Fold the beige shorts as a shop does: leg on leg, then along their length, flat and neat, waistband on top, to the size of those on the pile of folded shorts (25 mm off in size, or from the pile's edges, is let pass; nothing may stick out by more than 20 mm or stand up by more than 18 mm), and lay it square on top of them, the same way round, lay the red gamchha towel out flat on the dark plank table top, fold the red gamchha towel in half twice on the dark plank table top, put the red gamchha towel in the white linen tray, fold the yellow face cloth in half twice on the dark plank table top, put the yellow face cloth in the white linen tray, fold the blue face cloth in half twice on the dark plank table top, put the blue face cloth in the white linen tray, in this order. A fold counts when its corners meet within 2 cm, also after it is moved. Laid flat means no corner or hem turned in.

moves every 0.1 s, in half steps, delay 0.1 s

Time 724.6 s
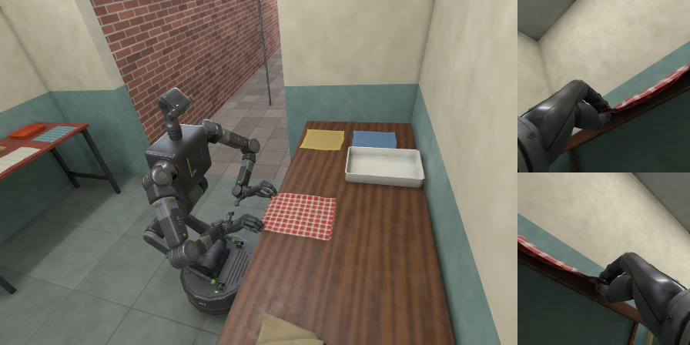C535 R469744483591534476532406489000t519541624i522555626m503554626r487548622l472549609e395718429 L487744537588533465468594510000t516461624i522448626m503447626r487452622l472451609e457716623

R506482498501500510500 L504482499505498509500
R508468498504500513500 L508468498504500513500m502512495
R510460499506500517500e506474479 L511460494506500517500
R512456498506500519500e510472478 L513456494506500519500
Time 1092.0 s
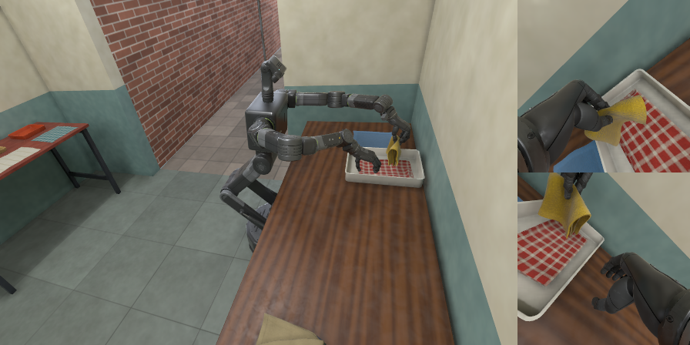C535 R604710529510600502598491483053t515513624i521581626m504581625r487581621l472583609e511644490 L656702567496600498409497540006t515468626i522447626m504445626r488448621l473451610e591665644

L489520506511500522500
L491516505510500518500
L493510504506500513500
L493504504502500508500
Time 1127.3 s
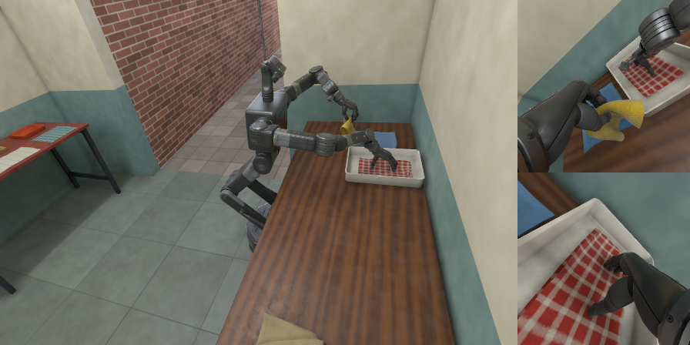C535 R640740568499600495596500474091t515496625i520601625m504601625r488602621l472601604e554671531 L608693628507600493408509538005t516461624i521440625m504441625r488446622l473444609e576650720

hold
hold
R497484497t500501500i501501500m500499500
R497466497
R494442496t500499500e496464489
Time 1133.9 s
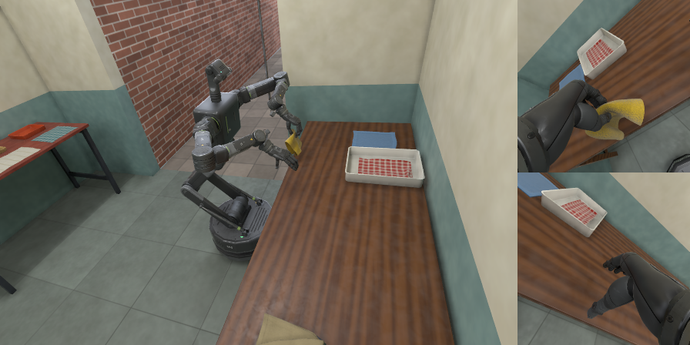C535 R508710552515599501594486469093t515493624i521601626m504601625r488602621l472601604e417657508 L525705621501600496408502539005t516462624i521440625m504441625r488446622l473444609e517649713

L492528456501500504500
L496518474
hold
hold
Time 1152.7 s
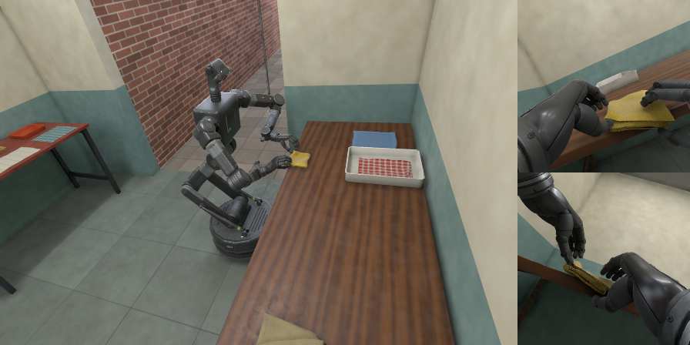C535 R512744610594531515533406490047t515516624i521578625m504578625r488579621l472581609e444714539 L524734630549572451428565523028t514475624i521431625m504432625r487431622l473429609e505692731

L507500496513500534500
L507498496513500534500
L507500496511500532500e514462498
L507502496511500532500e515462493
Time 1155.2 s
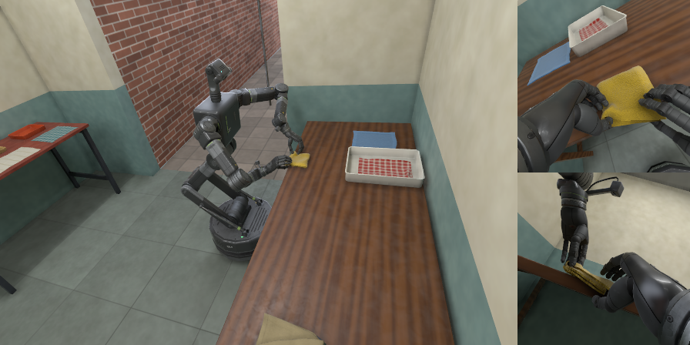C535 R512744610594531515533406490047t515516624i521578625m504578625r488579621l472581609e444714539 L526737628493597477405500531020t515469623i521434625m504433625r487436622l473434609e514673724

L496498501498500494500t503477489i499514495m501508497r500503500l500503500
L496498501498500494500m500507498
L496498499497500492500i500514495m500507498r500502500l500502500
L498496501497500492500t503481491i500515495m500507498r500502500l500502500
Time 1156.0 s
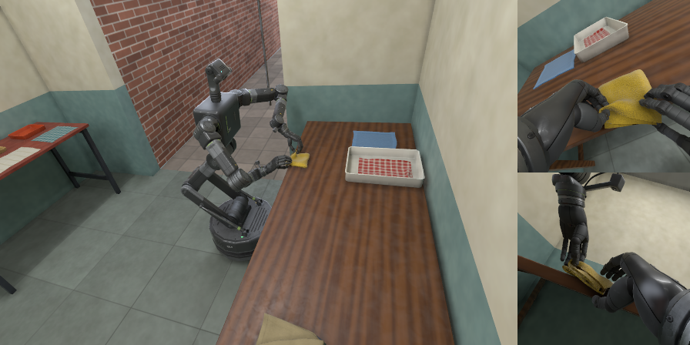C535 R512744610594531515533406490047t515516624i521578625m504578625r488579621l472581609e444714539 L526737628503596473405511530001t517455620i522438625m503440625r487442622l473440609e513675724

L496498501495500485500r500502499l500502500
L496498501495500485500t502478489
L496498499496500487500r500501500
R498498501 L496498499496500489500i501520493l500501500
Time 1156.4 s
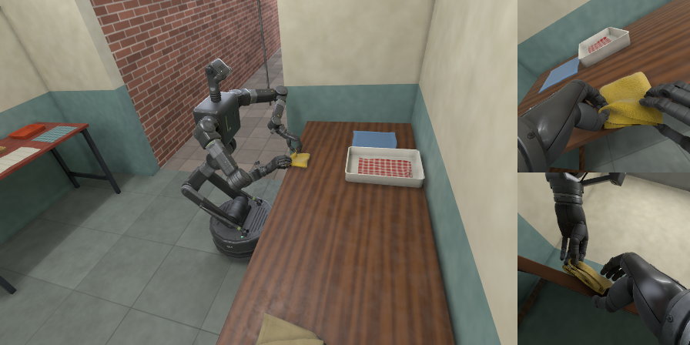C535 R512744610594531515533406490047t515516624i521578625m504578625r488579621l472581609e444714539 L526737628512595470407521530000t516454620i519438625m504441624r487444621l473442609e513678725

Lt503478488m501509496r500501500
L498498501i500521492l500501500
Lt502477488r500501500
Lm500510497
Lr500501500l500501500
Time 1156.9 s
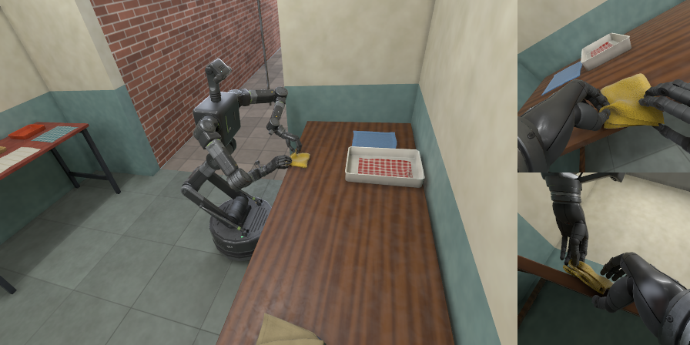C535 R512744610594531515533406490047t515516624i521578625m504578625r488579621l472581609e444714539 L526737628516594469408526529000t518454621i523439626m504442625r487446622l473444609e512679725

Li497521492m500510496r500501500
Lt501476487r500501500l500502500
Li498522491r500501500
Lm501509496
hold
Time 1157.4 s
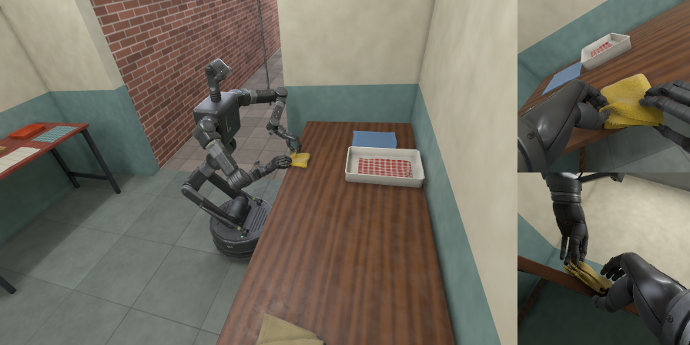C535 R512744610594531515533406490047t515516624i521578625m504578625r488579621l472581609e444714539 L526737628516594469408526529000t518454621i523439626m503443625r487447622l473446609e512679725

Lt501476487m501509496
Lr500501500
hold
L497498499499500498500t501476487
R494498502 L496498501496502493500
R491498503 L494498502492502488500
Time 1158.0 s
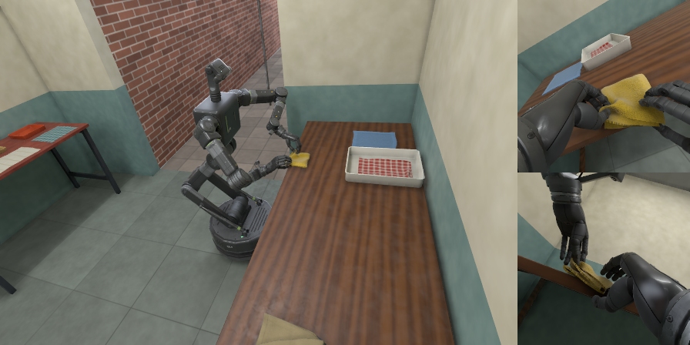C535 R512744610594531515533406490047t515516624i521578625m504578625r488579621l472581609e444714539 L526737628517593468408527529000t519454621i524439626m504444625r487448622l473446609e512679725

R485498505 L495498504489502485500e492514513
R478498505 L494496502489502485500
R475500506 L495492504489502487500
R471498508 L495490504492502490500
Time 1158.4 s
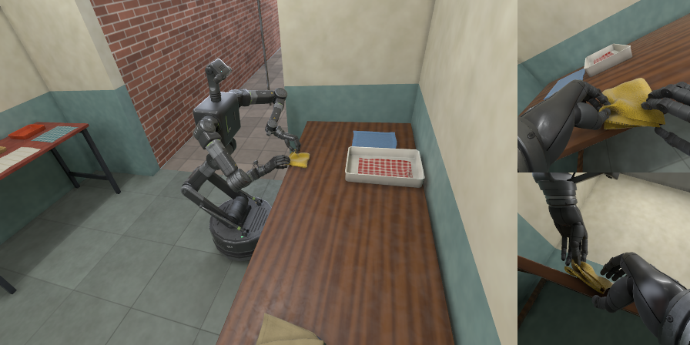C535 R509744611594531515533406490047t515516624i521578625m504578625r488579621l472581609e443714539 L525736628525589462412538528000t519453621i524439626m504445625r487448622l473446609e511682727

R470498510 L497488503496502493500
R466492511 L497480503
R458486514e494508500 L497470505499500498500
R462482513e496504499 L499466504499500498500
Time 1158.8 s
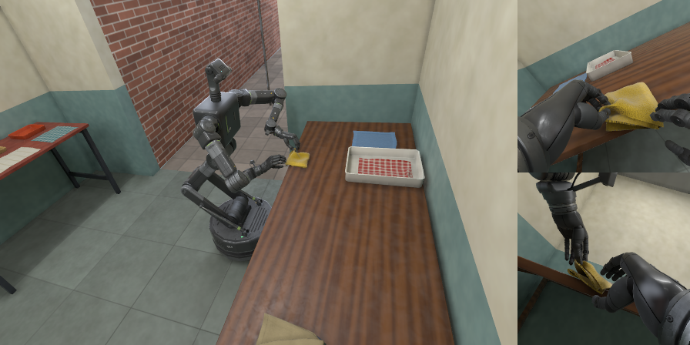C535 R503744613594531515533406490047t515516624i521578625m504578625r488579621l472581609e441716539 L525733629528587459414542528000t519453621i524439626m504445625r487448622l473446609e510683729

R477482508 L501470502
R491484503 L500476500499500498500
R496488499 L498482501496500495500
R496488501 L498484501496502493500
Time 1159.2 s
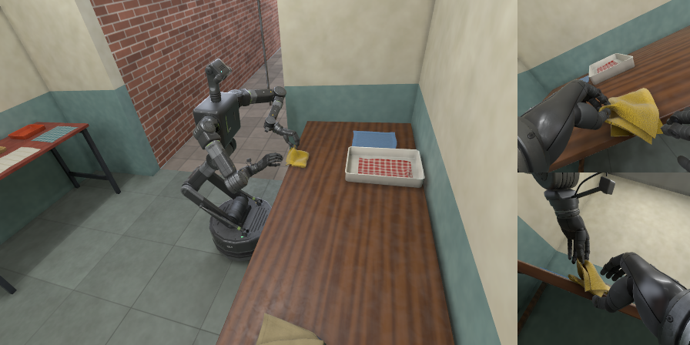C535 R499741614594531515533406490047t515516624i521578625m504578625r488579621l472581609e440716538 L525728629530586458414543528000t519453621i524439626m504445625r487448622l473446609e510680731

R498488501 L498486501495502491500
R498488501 L500486500494502487500e497500505
R497488499 L501488502491502486500
R497490499 L501490502491504484500
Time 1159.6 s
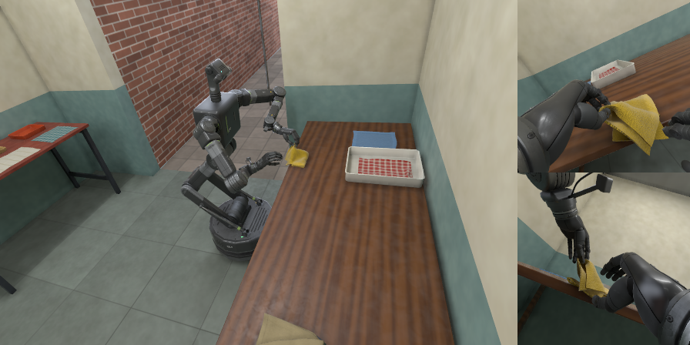C535 R499739614594531515533406490047t515516624i521578625m504578625r488579621l472581609e440716538 L526725629535582455418550527000t519453621i524439626m504445624r487448622l473446609e509681732

R498492501 L498494501490504482500
R498492501 L500496500489504480500
L502496499487502479500i495523491
R499496498 L502496499487502479500
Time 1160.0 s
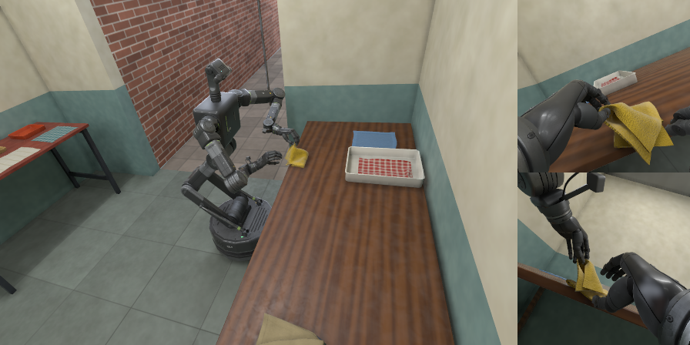C535 R498737614594531515533406490047t515516624i521578625m504578625r488579621l472581609e440715537 L526724629543574448425562525000t519453621i524438626m504445624r487448622l473446609e507683734

L500498500490502482500l499501500
R500496500 L500500500494502487500
Lt503477487m501507497
hold
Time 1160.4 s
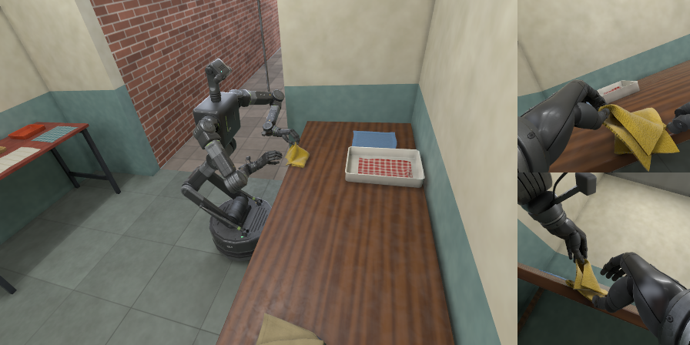C535 R499737614594531515533406490047t515516624i521578625m504578625r488579621l472581609e440715537 L527724629550565443433571522000t517453621i517437626m504446624r487448622l472447609e505687735

L500498500
hold
R498500501500502500500 Lr500501500
R499498503498504501500 L500496500
R497498505499506503500 L500494500499500498500
R498496507497510503500 L502492499499500496500e505494496
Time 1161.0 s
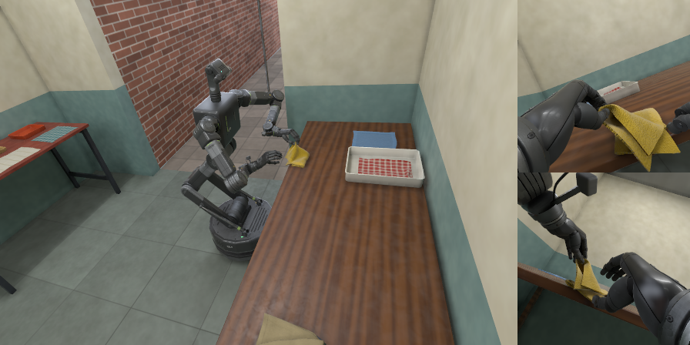C535 R499737614594531513533406490047t515516624i521578625m504578625r488579621l472581609e440716538 L527723629550565443433571522000t517453621i517437626m504446624r487449622l472447609e505688735

R497498511496514506500 L503492497498500494500
R498496513496516506500 L503490497498500494500
R498496513496518506500 L503490497498500494500
R498496513496518506500e489528531 L504490499498500494500
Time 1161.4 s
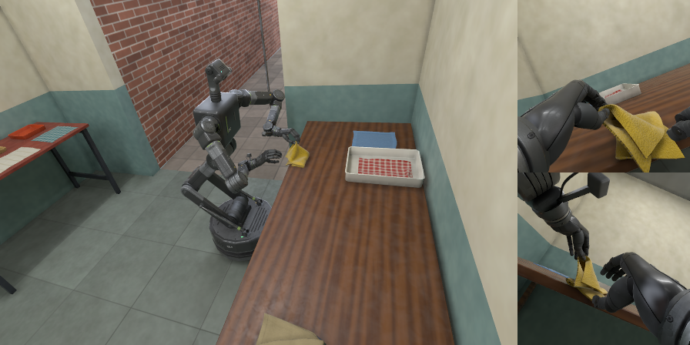C535 R498737616594535504535407489047t515516624i521578625m504578625r488579621l472581609e440719541 L528722629552563442435573521000t517453621i517437626m504446624r487449622l472447609e506687734

R498496513494516506500e483530531 L504490499498500494500
R498496513494516506500e483530531 L504490499498500494500
R500498513495516504500e487530532 L503490497498500494500
R500498513495516504500e489530535 L503490497498500494500
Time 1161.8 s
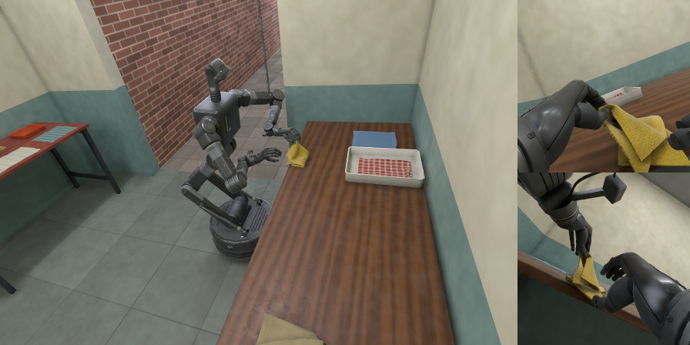C535 R498736619592539492538408488047t515516624i521578625m504578625r488579621l472581609e438725547 L529720629555560442438576520000t517453621i517437627m504446624r487449622l472447609e506687734

R499496511496516506500e486528534 L503490497498500494500
R499496509496514506500e485524530 L502490499
R498496507497510503500e485518524 L502492499499500496500
R499498504
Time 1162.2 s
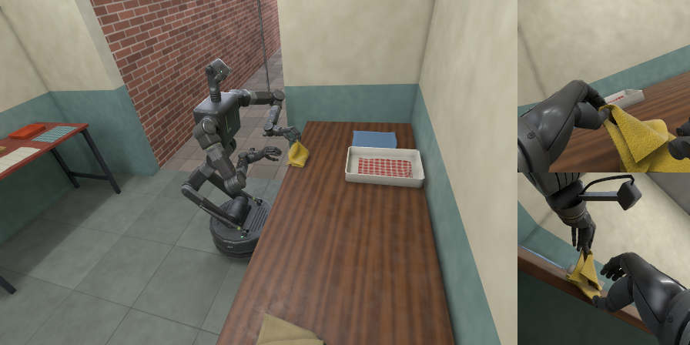C535 R498736620589542481540409487047t515516624i521578625m504578625r488579621l472581609e435730554 L530719628557558441441578519000t517453621i517437627m504446624r487449622l472447609e506687734

hold
hold
hold
hold
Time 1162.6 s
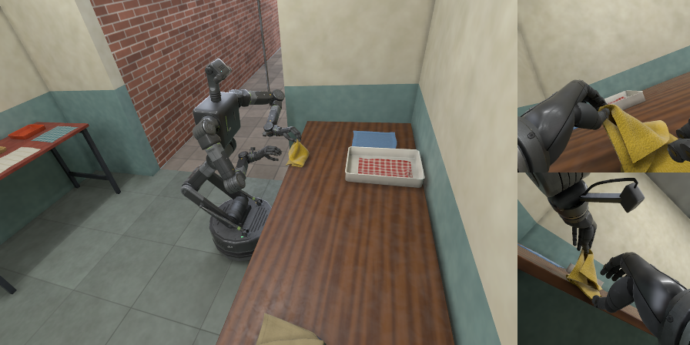C535 R498736621589542480540409487047t515516624i521578625m504578625r488579621l472581609e434731555 L530718628557557441441579519000t517453621i517437627m504446624r487449622l472447609e506687734

R497496491503498501500 L499486496501498504500
R496494480506494504500 L500472494504496507500
R492492465509492508500 L501454491508496512500
R492490456509488510500 L501444489511494515500
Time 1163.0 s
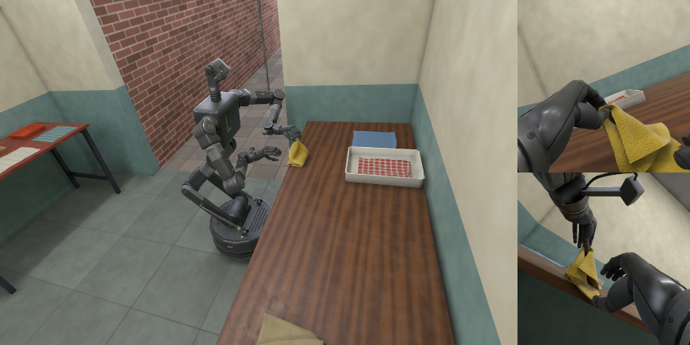C535 R498736619588544483542410486047t515516624i521578625m504578625r488579621l472581609e434730553 L530715628556560443439577520000t517453621i517437627m504446624r487449622l472447609e506685734

R493488452510488511500 L498436488511494515500e522452484
R494488451509488510500 L498438486511494515500e524450477
R497488453509490510500 L498438486511494515500t503476487e522448472
R499488452509492510500 L498438486513494515500
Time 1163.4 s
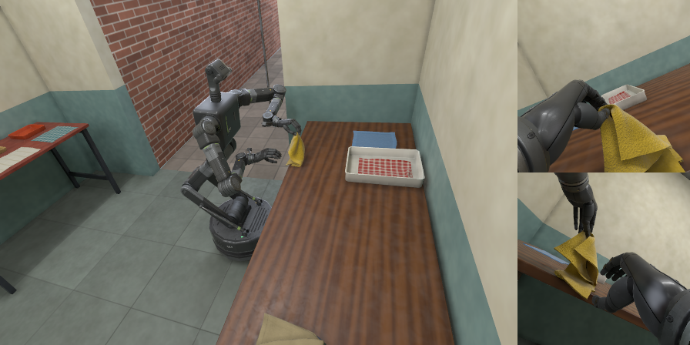C535 R496734610586551493549415484047t515516624i521578625m504578625r488579621l472581609e430725541 L530704626551569450430568523000t517453621i517437626m504446624r487449622l472447609e510677731

R499486454509492510500 L495440485513494513500
R501488453509492508500e480452446 L494440483513494513500
R505486452509492508500e481448447 L493440479513494513500i503525490
R505486452507494508500e477448451 L493440479512494511500
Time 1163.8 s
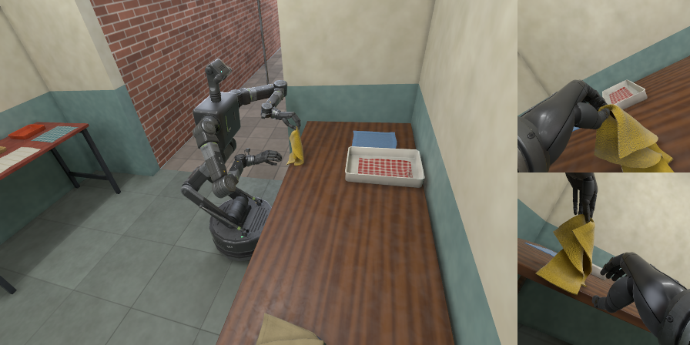C535 R497732601583556501555419482047t515516624i521578625m504578625r488579621l472581609e425716530 L529693623547578458423559525000t517453621i518437627m504446624r487449622l472447609e514667725

R505484450508494510500e472446452 L494440481509494510500l500501500
R505484450508496510500e471446457 L494440481509496508500t499476486m500505497r500501500
R507484451508496512500 L492442482506498506500i490523491
R509482451506496513500 L490440482506498504500i490522491
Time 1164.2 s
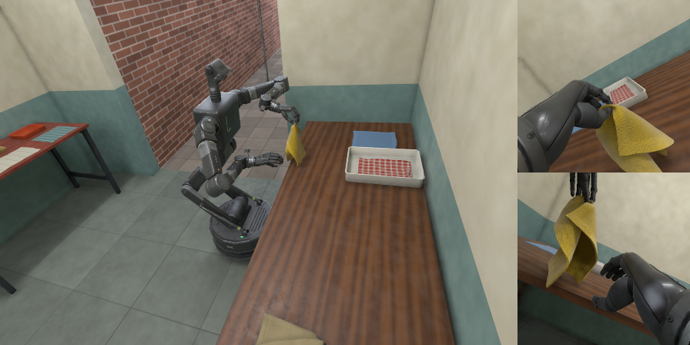C535 R498730591578562507562424480047t515516624i521578625m504578625r488579621l472581609e420705520 L528681619543583465419553526000t521452621i529439626m504448623r487450622l472448609e517657717

R508478449506496513500 L489442485505498503500i494524491e501454470
R508478449506498513500 L489444485i499526490e498452473
R507480458506500511500 L490452489503498501500e499466479
R505484469505500509500 L491464492t499476487i490522491m501506498e499476485
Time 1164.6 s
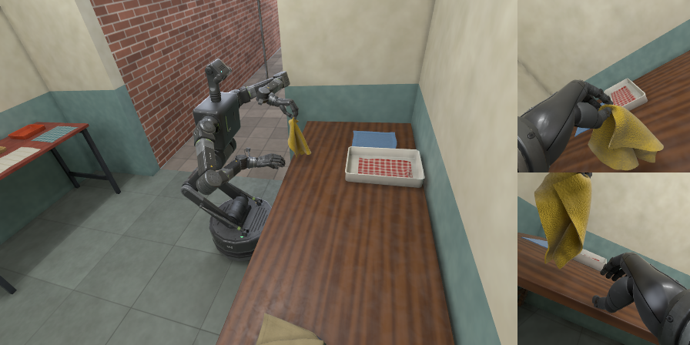C535 R499726581572568512569431478047t515516624i521578625m504578625r488579621l472581609e413694513 L526671616542585467418550527000t520452621i532442626m504448623r487450622l472448609e517648712

R503490484 L495478497m501507497l500501500e499488490
R501494496 Lt500475487
Li491521491
Lt501476486i491522491
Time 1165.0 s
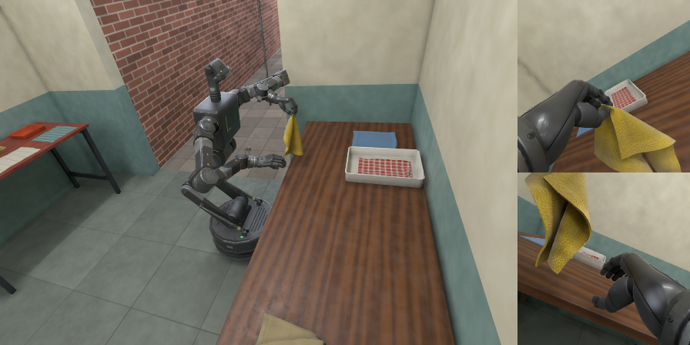C535 R500725578570570513571433476047t515516624i521578625m504578625r488579621l472581609e411689511 L525667615541585468417550527000t518451621i529440627m503447624r487450622l472448609e517645709

Lr500501500
Li492523490
Li494525489
hold
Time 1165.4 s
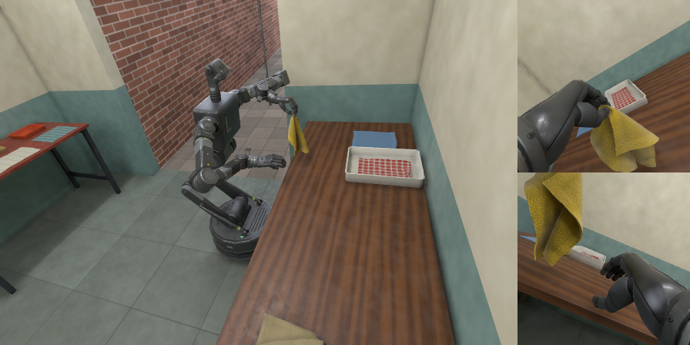C535 R500725578570570513571433476047t515516624i521578625m504578625r488579621l472581609e411689511 L525667615541585468418550527000t517450621i521438627m503446624r487451622l472449609e517645709

hold
Lm501509496
hold
R501498504 L501498504t500476486i493525490
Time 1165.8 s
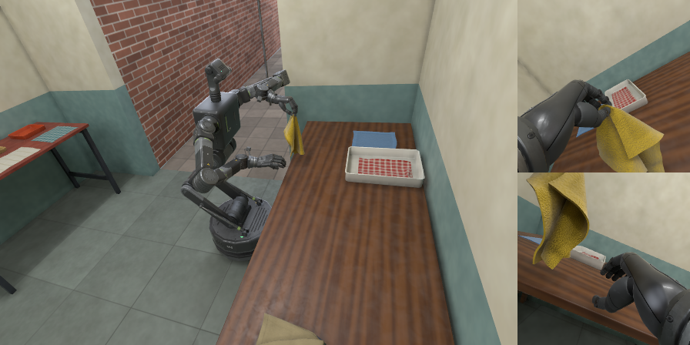C535 R500725578570570513571433476047t515516624i521578625m504578625r488579621l472581609e411689511 L525667615541585468417550527000t519451621i527439627m503447625r487451622l472449609e517645710

hold
hold
Li495526489
Ll500501500
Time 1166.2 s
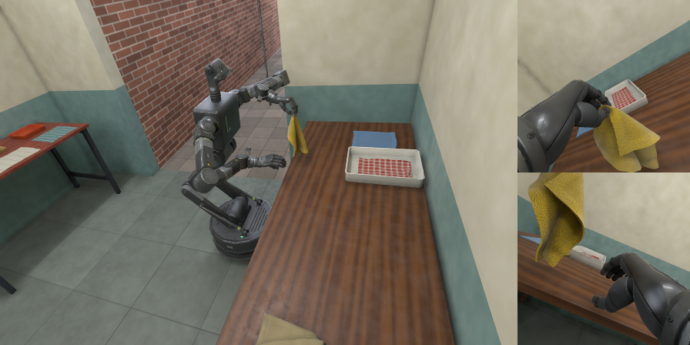C535 R500725579570570513571433477047t515516624i521578625m504578625r488579621l472581609e411689511 L525667615541585468417550527000t518451621i524438627m503447625r487451622l472449609e517646710

hold
hold
hold
hold
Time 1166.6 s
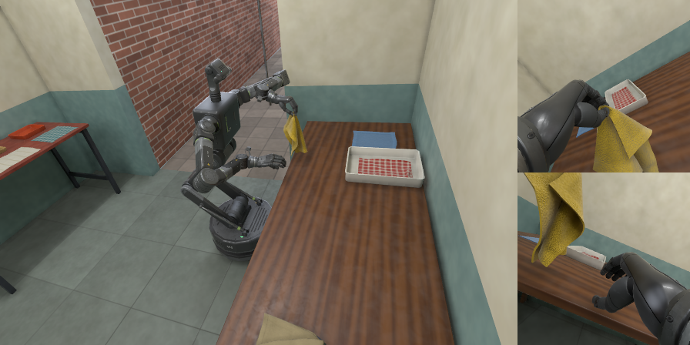C535 R500725579570570513571433477047t515516624i521578625m504578625r488579621l472581609e411689511 L525667615541585468417550527000t517450621i519438627m503447624r487451622l472449609e517646710

hold
hold
hold
hold
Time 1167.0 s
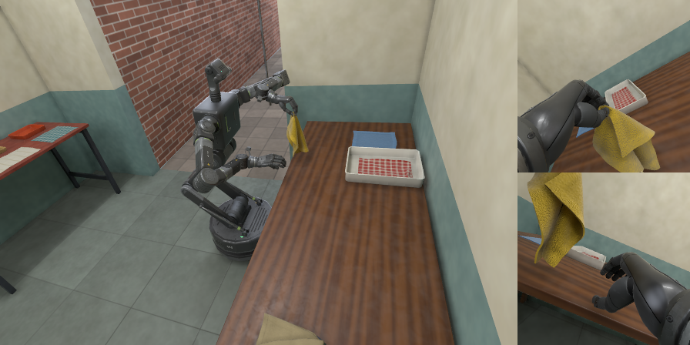C535 R500725579570570513571433477047t515516624i521578625m504578625r488579621l472581609e411689511 L525667615541585468417550527000t517450621i519438627m503447624r487451622l472449609e517646710

hold
hold
hold
hold
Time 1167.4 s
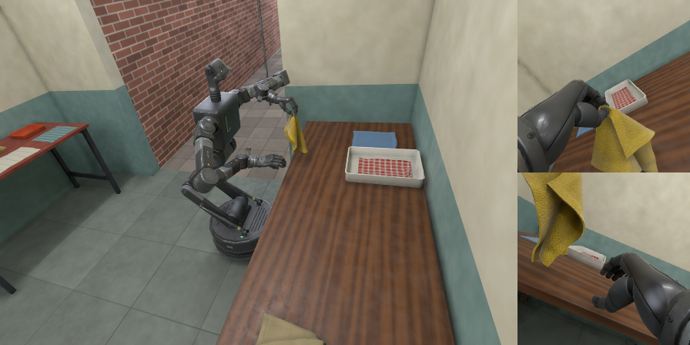C535 R500725579570570513571433477047t515516624i521578625m504578625r488579621l472581609e411689511 L525667615541585468418550527000t517450621i519438627m503447624r487451622l472449609e517646710

hold
hold
hold
hold
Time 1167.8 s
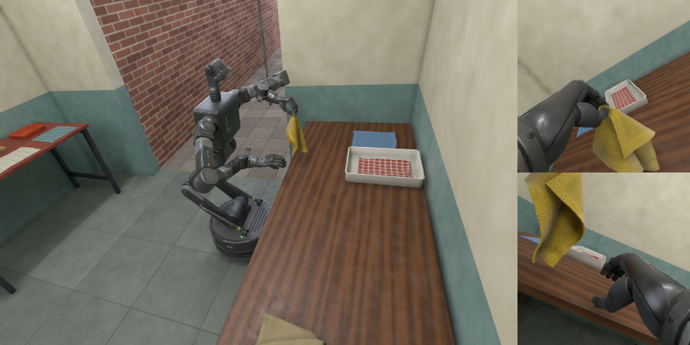C535 R500725579570570513571433477047t515516624i521578625m504578625r488579621l472581609e411689511 L525667615541585468418550527000t517450621i519438627m503447624r487451622l472449609e517646710

hold
hold
hold
hold
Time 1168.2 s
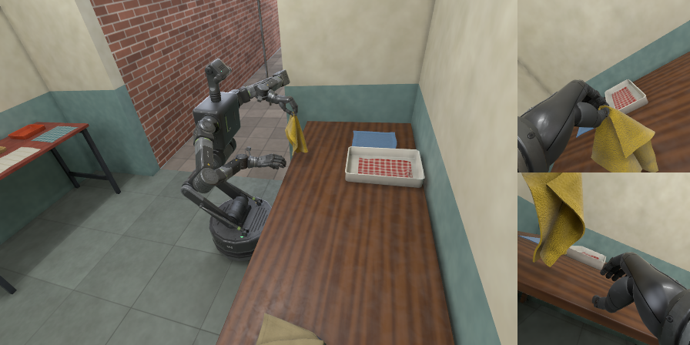C535 R500725579570570513571433477047t515516624i521578625m504578625r488579621l472581609e411689511 L525667615541585468418550527000t517450621i519438627m503447624r487451622l472449609e517646710

hold
hold
hold
hold
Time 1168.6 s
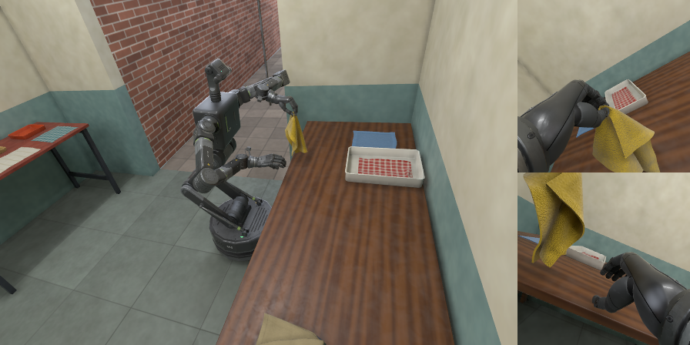C535 R500725579570570513571433477047t515516624i521578625m504578625r488579621l472581609e411689511 L525667615541585468418550527000t517450621i519438627m503447624r487451622l472449609e517646710

hold
hold
hold
hold
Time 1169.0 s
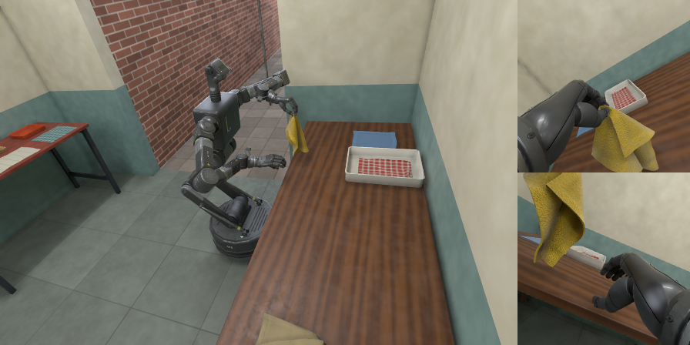C535 R500725579570570513571433477047t515516624i521578625m504578625r488579621l472581609e411689511 L525667615541585468418550527000t517450621i519438627m503447624r487451622l472449609e517646710

hold
hold
hold
hold
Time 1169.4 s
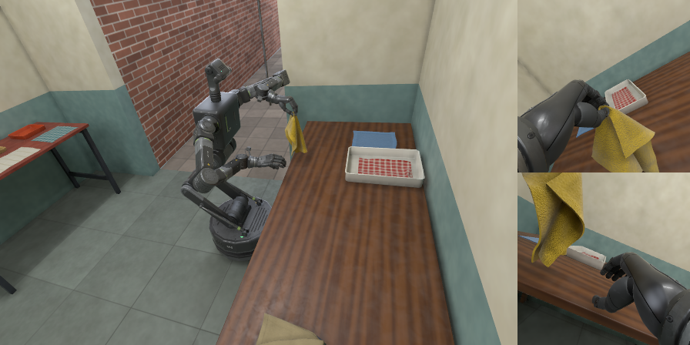C535 R500725579570570513571433477047t515516624i521578625m504578625r488579621l472581609e411689511 L525667615541585468418550527000t517450621i519438627m503447624r487451622l472449609e517646710

hold
hold
hold
hold
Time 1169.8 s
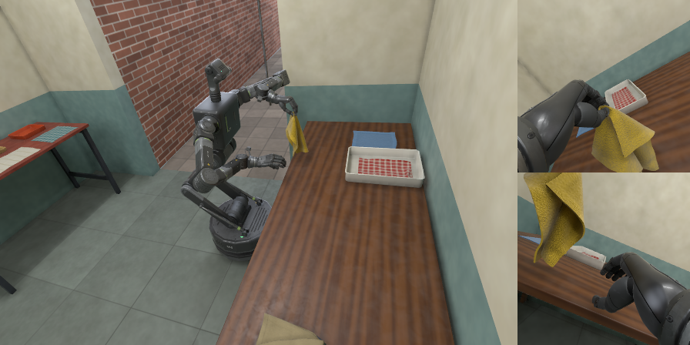C535 R500725579570570513571433477047t515516624i521578625m504578625r488579621l472581609e411689511 L525667615541585468418550527000t517450621i519438627m503447624r487451622l472449609e517646710

hold
hold
hold
hold
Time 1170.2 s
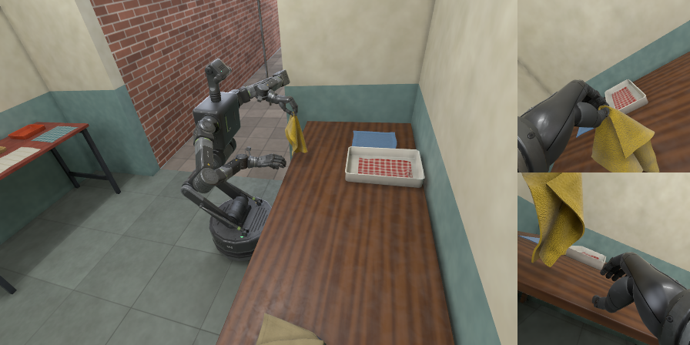C535 R500725579570570513571433477047t515516624i521578625m504578625r488579621l472581609e411689511 L525667615541585468418550527000t517450621i519438627m503447624r487451622l472449609e517646710

hold
hold
hold
hold
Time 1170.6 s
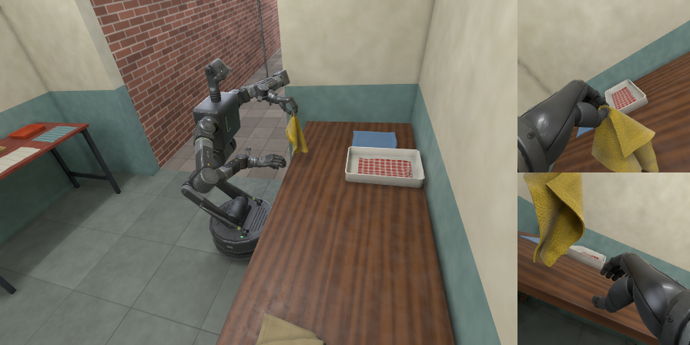C535 R500725579570570513571433477047t515516624i521578625m504578625r488579621l472581609e411689511 L525667615541585468418550527000t517450621i519438627m503447624r487451622l472449609e517646710

hold
hold
hold
hold
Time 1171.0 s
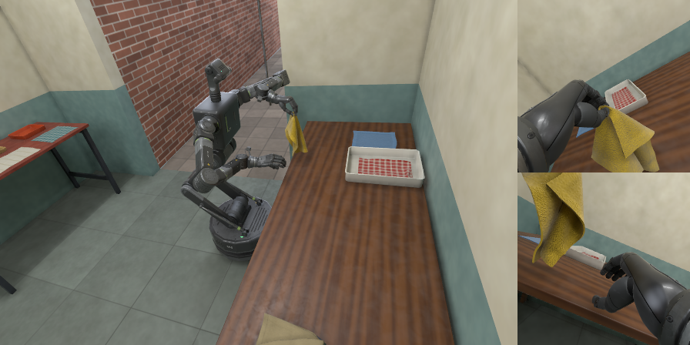C535 R500725579570570513571433477047t515516624i521578625m504578625r488579621l472581609e411689511 L525667615541585468418550527000t517450621i519438627m503447624r487451622l472449609e517646710

hold
hold
hold
hold
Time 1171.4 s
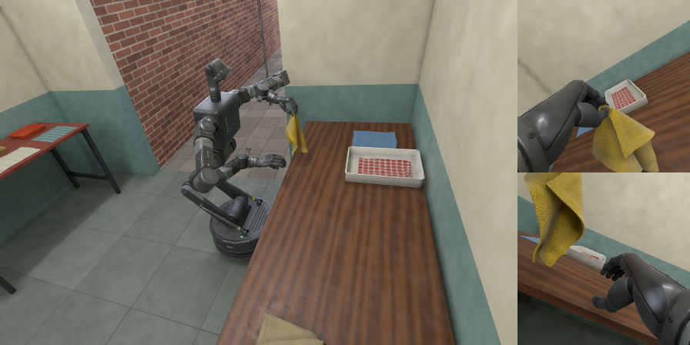C535 R500725579570570513571433477047t515516624i521578625m504578625r488579621l472581609e411689511 L525667615541585468418550527000t517450621i519438627m503447624r487451622l472449609e517646710

hold
hold
hold
hold
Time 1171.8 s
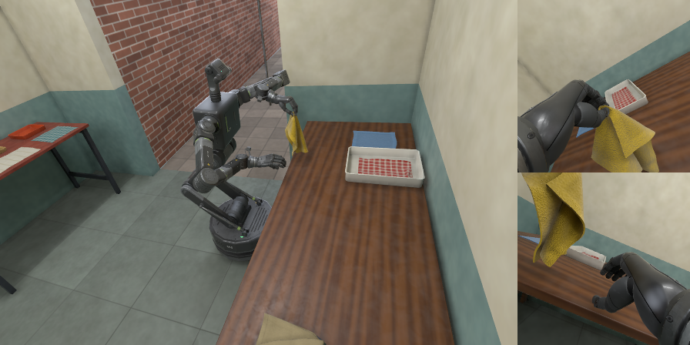C535 R500725579570570513571433477047t515516624i521578625m504578625r488579621l472581609e411689511 L525667615541585468418550527000t517450621i519438627m503447624r487451622l472449609e517646710

hold
hold
hold
hold
